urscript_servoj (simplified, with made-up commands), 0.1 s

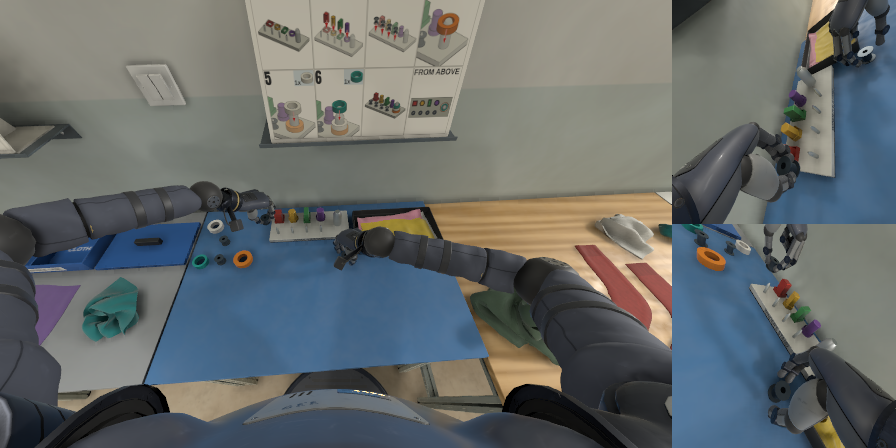R joints 49 32 -82 102 29 -55 45, 491 -32 25, 0 0 -100, 83 56 0, 42, tips 15 18 124, 24 75 126, 6 75 125, -10 40 66, -21 39 59. L joints 79 52 -107 88 87 -23 -17, 598 235 84, 15 4 -99, -64 77 -6, 11, tips 15 -32 124, 24 -59 125, 7 -58 125, -10 -43 56, -22 -42 51. Torso joints 755. Base. Head 0 52. Camera 125 0 659, 62 0 -79, 0 -100 0
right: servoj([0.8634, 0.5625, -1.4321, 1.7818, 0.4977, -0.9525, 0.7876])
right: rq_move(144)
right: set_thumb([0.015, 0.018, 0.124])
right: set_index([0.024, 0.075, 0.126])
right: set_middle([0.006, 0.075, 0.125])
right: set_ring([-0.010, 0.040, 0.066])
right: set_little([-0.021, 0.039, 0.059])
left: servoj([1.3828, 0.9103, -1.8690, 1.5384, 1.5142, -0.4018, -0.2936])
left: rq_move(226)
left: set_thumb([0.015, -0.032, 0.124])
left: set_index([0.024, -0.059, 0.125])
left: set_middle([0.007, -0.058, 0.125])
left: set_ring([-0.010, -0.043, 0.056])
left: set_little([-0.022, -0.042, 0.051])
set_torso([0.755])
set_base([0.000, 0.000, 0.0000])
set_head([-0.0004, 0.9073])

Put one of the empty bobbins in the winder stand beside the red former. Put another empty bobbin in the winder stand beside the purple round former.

left: servoj([1.3862, 0.9100, -1.8792, 1.6133, 1.2354, -0.4126, 0.0843])
left: rq_move(255)
left: set_thumb([0.016, -0.043, 0.121])
left: set_index([0.023, -0.052, 0.123])
left: set_middle([0.006, -0.055, 0.124])
left: set_ring([-0.010, -0.042, 0.056])
left: set_little([-0.021, -0.041, 0.052])
set_base([0.000, 0.000, -0.0001])
set_head([0.0007, 0.9073])
